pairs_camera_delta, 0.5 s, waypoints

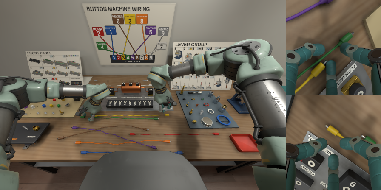R 135 80 612, 29 69 66, -96 24 18, 24, tips 0 -20 146, 17 10 147, -17 10 147. L -338 127 626, -55 61 57, -83 -40 -37, 28, tips 0 20 147, 17 -14 148, -18 -15 148. Base. Head 0 42. Camera 547, 0 -73 -68

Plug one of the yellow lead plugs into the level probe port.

R: position x=+0 y=+1 z=-1 grip=-1 thumb thumb_x=+0 thumb_y=+0 thumb_z=+0 index index_x=+0 index_y=+0 index_z=+1 middle middle_x=+0 middle_y=+0 middle_z=+1 | L: position x=+41 y=-11 z=+9 rotation rx=+0.3 ry=+10.0 rz=-12.6 grip=-4 thumb thumb_x=+0 thumb_y=+0 thumb_z=+0 index index_x=+0 index_y=+4 index_z=-1 middle middle_x=+1 middle_y=+4 middle_z=-1
